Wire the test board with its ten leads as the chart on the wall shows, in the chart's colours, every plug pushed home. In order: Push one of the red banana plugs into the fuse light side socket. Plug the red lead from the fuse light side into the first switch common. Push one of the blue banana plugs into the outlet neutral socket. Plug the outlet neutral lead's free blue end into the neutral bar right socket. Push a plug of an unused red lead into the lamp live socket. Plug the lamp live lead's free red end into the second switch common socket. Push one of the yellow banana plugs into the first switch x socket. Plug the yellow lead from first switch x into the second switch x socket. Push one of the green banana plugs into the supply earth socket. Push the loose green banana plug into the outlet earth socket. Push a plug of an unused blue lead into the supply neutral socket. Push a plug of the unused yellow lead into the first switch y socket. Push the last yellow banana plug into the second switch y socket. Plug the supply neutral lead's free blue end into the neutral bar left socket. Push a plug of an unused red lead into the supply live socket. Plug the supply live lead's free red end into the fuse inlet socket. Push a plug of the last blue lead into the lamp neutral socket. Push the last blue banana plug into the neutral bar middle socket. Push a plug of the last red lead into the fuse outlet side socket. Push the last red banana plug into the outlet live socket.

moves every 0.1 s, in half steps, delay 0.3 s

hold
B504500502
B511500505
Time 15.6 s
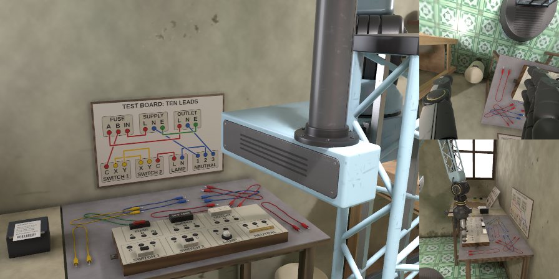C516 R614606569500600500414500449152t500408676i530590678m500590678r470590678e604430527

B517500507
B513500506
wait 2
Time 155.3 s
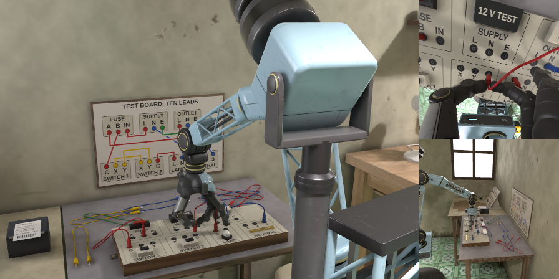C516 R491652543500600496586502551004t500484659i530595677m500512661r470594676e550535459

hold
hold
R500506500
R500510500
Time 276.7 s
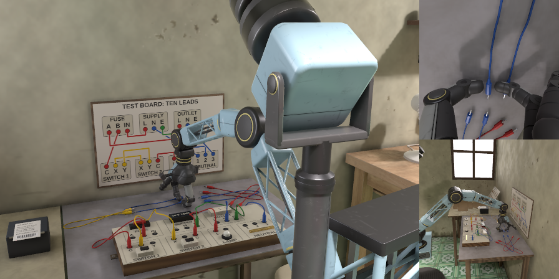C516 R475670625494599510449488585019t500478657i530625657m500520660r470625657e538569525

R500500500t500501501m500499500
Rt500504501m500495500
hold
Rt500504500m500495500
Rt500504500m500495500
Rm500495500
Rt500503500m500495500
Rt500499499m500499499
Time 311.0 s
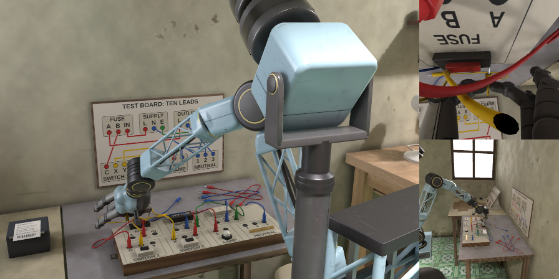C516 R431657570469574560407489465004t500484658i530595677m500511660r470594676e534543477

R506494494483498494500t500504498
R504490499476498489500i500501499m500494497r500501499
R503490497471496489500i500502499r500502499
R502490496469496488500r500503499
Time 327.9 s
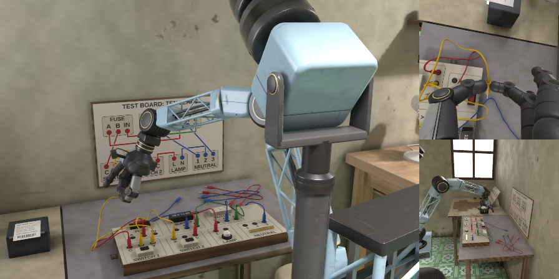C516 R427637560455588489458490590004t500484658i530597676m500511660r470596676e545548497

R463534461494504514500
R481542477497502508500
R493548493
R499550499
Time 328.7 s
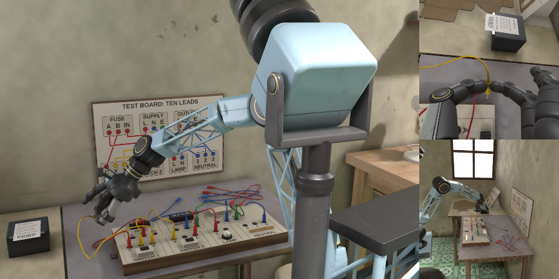C516 R412649545437576485465489593004t500484658i530594676m500511660r470595677e545549500

hold
hold
R500500500
Rt500508495m500486492
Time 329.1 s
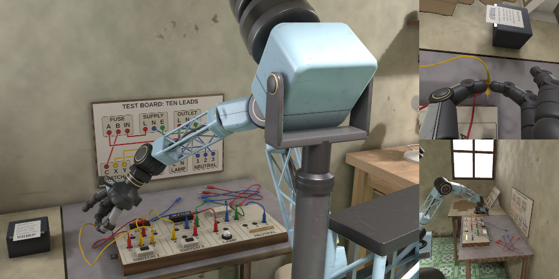C516 R412655545437576485465489593004t500484658i530594676m500511660r470595677e545551503

R506506503499500501500t500507496m500489493
R511512506498500504500t500506496m500490494
R514516509497500506500t500505497m500491495
R513514507497500506500t500504497m500492495
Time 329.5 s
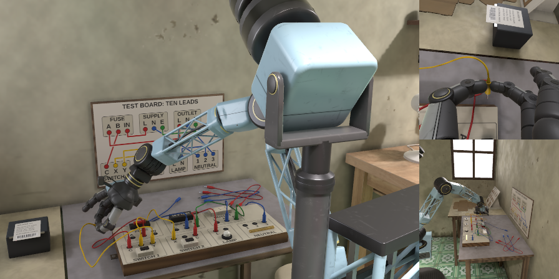C516 R412655545437576485465489593004t500484658i530594676m500511660r470595677e545551503

R513512505m500493496
R514508503500500500500t500504498
R513500502506500489500
R510494502509502478500i500501500r500501499
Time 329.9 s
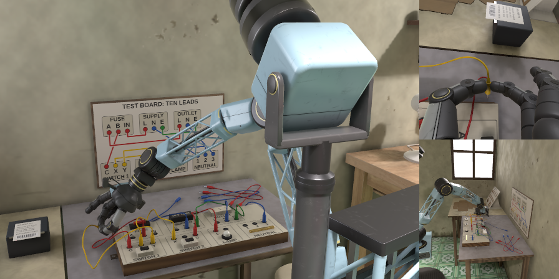C516 R414657546435574484465490593004t500484658i530594676m500511660r470595677e547552506

R504488499512504469500t500504498i500502500m500494497
R504490502512504466500r500502499
R504490502514504468500i500502499r500502499
R504492502514504468500r500503499
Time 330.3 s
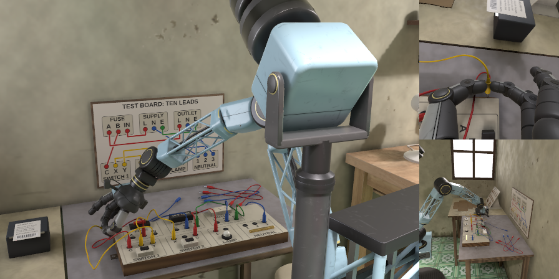C516 R417658546441580487465490593004t500484658i530595676m500511661r470595676e543549499

R506492500514504468500i500502499
R503494500512502466500r500502499
R503494500512502466500
R504494502512504466500
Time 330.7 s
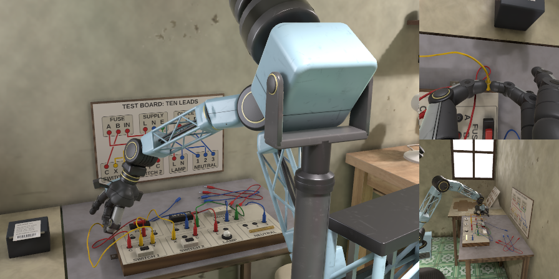C516 R418656547457590494466490593004t500484659i530597675m500511661r470597675e536548493

R506496500514504468500
R504496502514504468500
R504498502514502468500
R504498502512502466500i500501499r500501499
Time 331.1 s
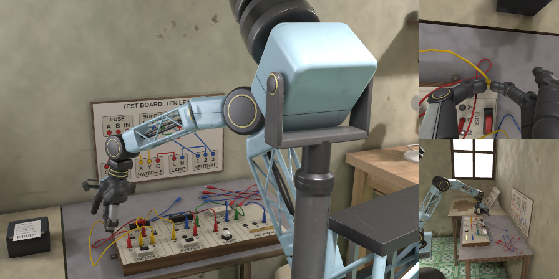C516 R419655547478598502465490593005t500484659i530599675m500511661r470599674e527549489

R506500500512502466500
R504498502512504469500
R503500500508502479500
hold
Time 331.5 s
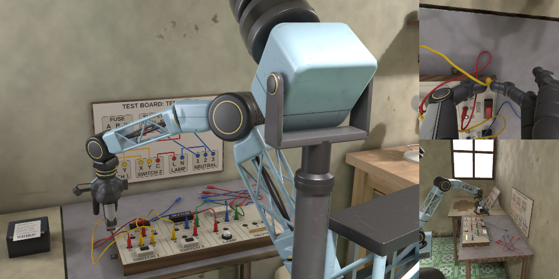C516 R421654548499599511465490593004t500484659i530599674m500511661r470599674e518552487

hold
R499500499501500499500
hold
hold
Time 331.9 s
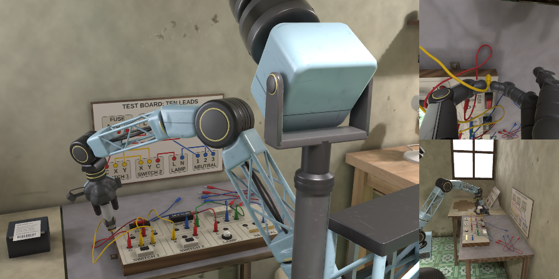C516 R422654549514598516466490593004t500484658i530600674m500511661r470600673e511556486

hold
hold
hold
Rt500505497i500502499m500492495r500502499
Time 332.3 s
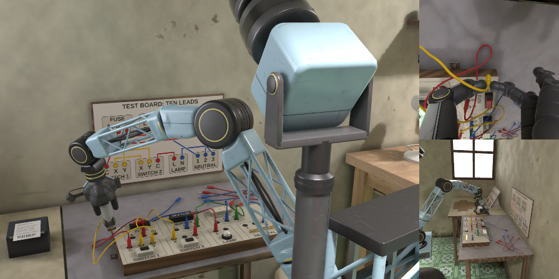C516 R422654548515598516466490593004t500484659i530600674m500511661r470600673e511556486

R500498500t500509495i500504498m500485491r500504498
R494494497t500514491i500502499m500478485r500502499
R489490494t500515491i500498501m500477484r500498502
R478486491t500516490i500495503m500476484r500495503
R471482489i500494503r500494503
R469474488
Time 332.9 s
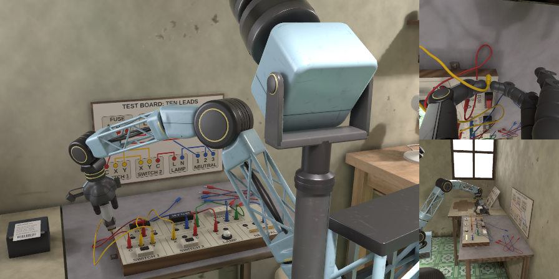C516 R421653548515598516465490593004t500484659i530602672m500511660r470602672e510556486

R473462489i500497501r500497501
R485442493
R502428496500498500500
R531432498499492501500
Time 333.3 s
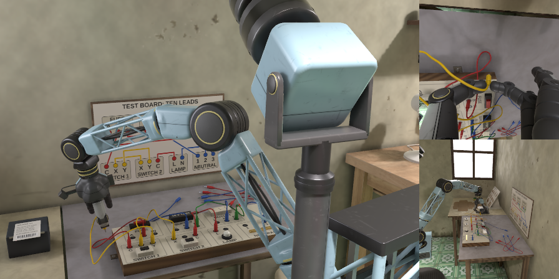C516 R416649546515598516466490593004t500484659i530596675m500511661r470596675e507558485

R557446499497484503500
R581466498494478503500
R593480497493474501500
R599492497493470501500
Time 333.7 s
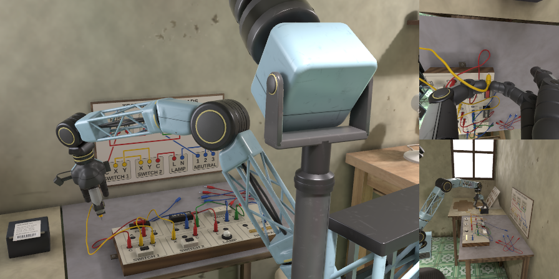C516 R417638545514598516463490593004t500484659i530595676m500511661r470595676e510555484

R598496495493468501500
R599498494493468501500
R601498496492468500500
R601498496492468500500
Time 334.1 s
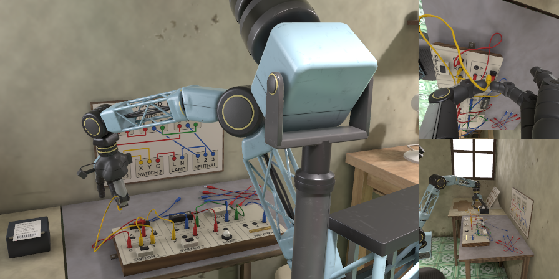C516 R436633544509599515445492583004t500484659i530595676m500511661r470595676e530543476

R599498497492468500500
R599502497493468498500
R599504497492470497500
R593512497493476498500
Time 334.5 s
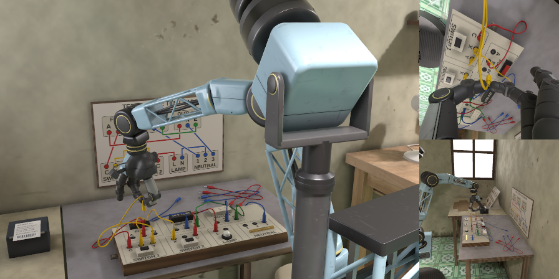C516 R454633543505599512430495571004t500484659i530595676m500511661r470595676e542539470

R586518498494480497500
R564530497497488497500
R538538500499494499500
R516546499499498499500
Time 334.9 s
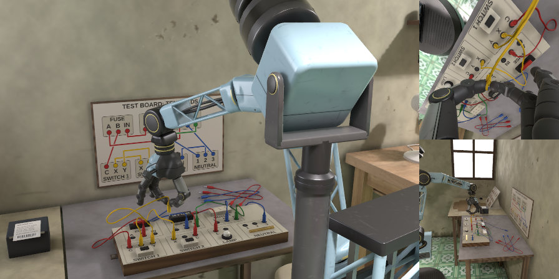C516 R475635542503600507416499554004t500484659i530595676m500511661r470595676e554535460

R504546499
R500542500
R500532500
R501516499
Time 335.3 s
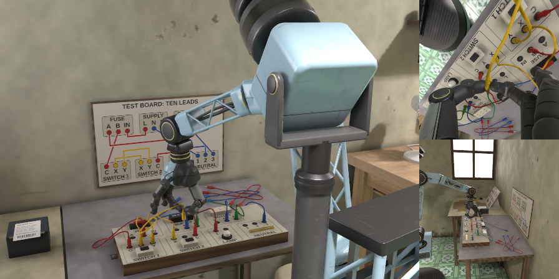C516 R482641541504600506413500550004t500484659i530595676m500511661r470595676e555534459

hold
R500500500
hold
hold
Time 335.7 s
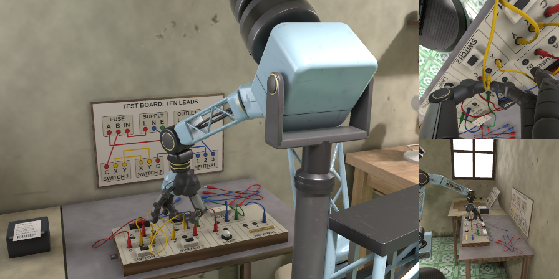C516 R482648541504600506413501550004t500484659i530595676m500511661r470595676e554535461

hold
hold
hold
hold
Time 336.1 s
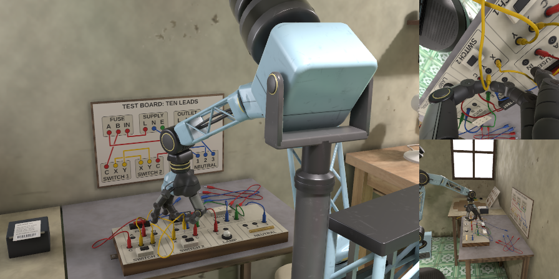C516 R482648541504600506413501550004t500484659i530595676m500511661r470595676e554535461

hold
hold
R500506500496500501500
R500510500493500501500
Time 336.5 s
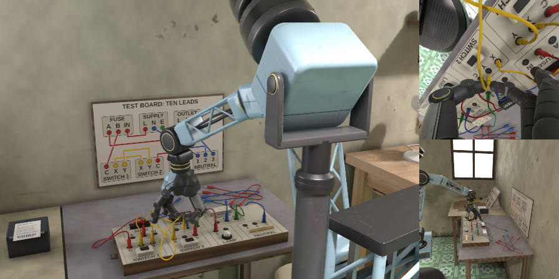C516 R482648541504600506413501550004t500484659i530595676m500511661r470595676e554535461

R501514501492500500500
R500514500494500500500
R501512501
R501512501
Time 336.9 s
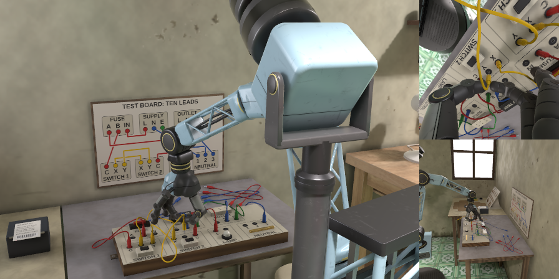C516 R482649541504600504413501550004t500484659i530595676m500511661r470595676e553535462

R500510500
R500510500
hold
hold
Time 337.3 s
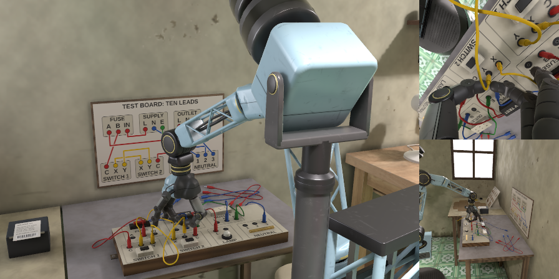C516 R482652541504600502413503550004t500484659i530595676m500511661r470595676e552536465

hold
R500506500
R500510500
R500514500
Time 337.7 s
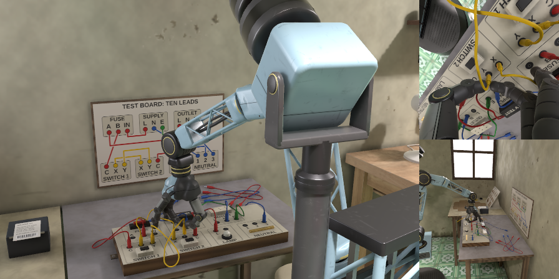C516 R482653541504600502413503550004t500484659i530595676m500511661r470595676e552536465

R500516500
R500514500
R500516500
R500518500
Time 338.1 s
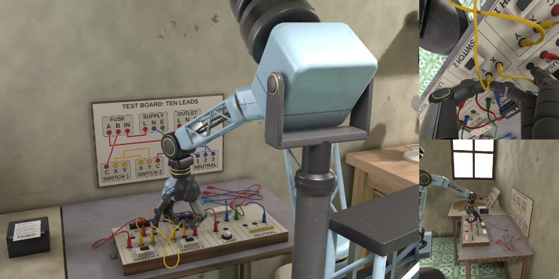C516 R482654541504600502413503550004t500484659i530595676m500511661r470595676e552536465

R500520500
hold
hold
hold
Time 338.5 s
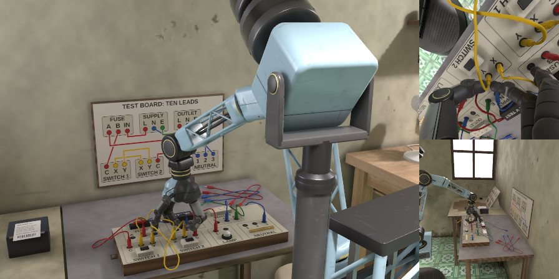C516 R482655541504600502413502550004t500484659i530595676m500512661r470595676e552536466

R500504500
R500500500
R500498500t500511493i500508497m500483489r500507497
Rt500501498i500520489m500498496r500517491
Rt500494500i500526483m500508499r500522487
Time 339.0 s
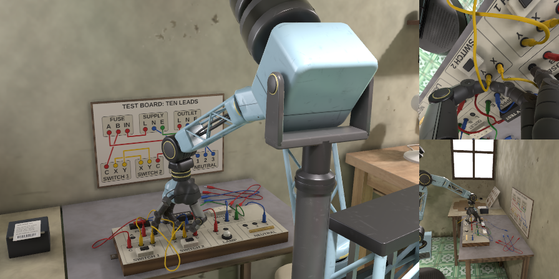C516 R482656541504600501413503550004t500484659i530595676m500511661r470595676e552536466

Rt500492500i500521485m500510499
Rt500493500m500510501r500514489
Rt500497500m500504501
hold
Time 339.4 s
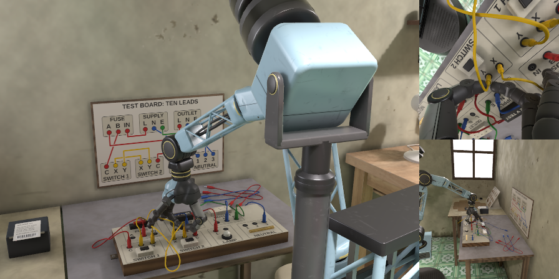C516 R482655541504600502413503550013t500480658i530621661m500517659r470616664e552536466

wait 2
R503496500t500497500m500502500
R506490500t500494500m500506500
R508484503t500491500m500509500
R511482503t500489500m500511500
